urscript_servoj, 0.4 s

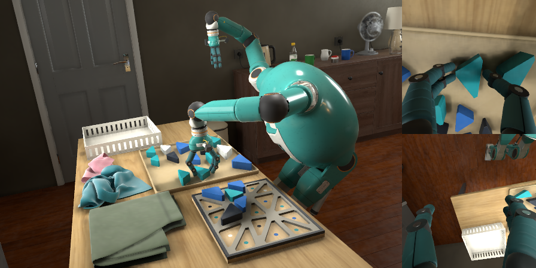R joints 83 131 -15 108 -44 115 119, 299 -400 1093, 0 0 -100, 0 100 0, 126, tips 0 -75 146, 12 74 147, -12 74 147. L joints 112 83 -81 110 -83 82 61, 503 271 791, 0 0 -100, 99 16 0, 50, tips 0 34 145, 12 -33 147, -12 -32 146. Torso joints 319. Base. Camera 658 1480 1361, -12 -94 -33, -98 16 -9
servoj([1.4557, 2.2898, -0.2542, 1.8925, -0.7736, 2.0094, 2.0808]) # right
rq_move(0) # right
set_thumb([0.000, -0.075, 0.146]) # right
set_index([0.012, 0.074, 0.147]) # right
set_middle([-0.012, 0.074, 0.147]) # right
servoj([1.9634, 1.4496, -1.4060, 1.9159, -1.4518, 1.4250, 1.0719]) # left
rq_move(155) # left
set_thumb([0.000, 0.034, 0.145]) # left
set_index([0.012, -0.033, 0.147]) # left
set_middle([-0.012, -0.032, 0.146]) # left
set_torso([0.319])
set_base([0.000, 0.000, 0.0000])

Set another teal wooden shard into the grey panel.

rq_move(186) # left
set_thumb([0.000, 0.025, 0.145]) # left
set_index([0.012, -0.024, 0.147]) # left
set_middle([-0.012, -0.025, 0.146]) # left
set_base([0.000, 0.000, 0.0001])
